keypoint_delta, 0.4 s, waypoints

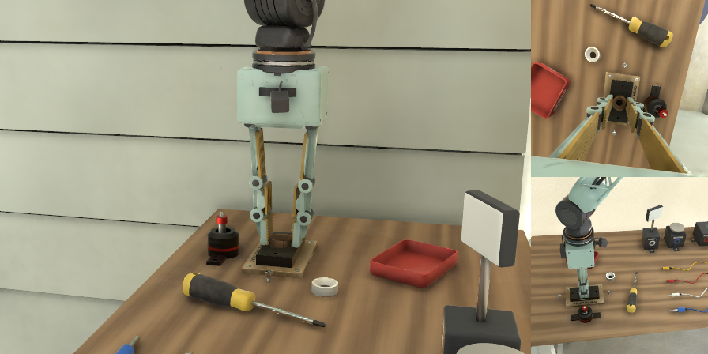R 26 334 989, 0 100 0, -97 0 23, 35. Camera 1234, 0 25 97, 100 0 0

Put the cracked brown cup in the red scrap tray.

R501495500496500501504500499
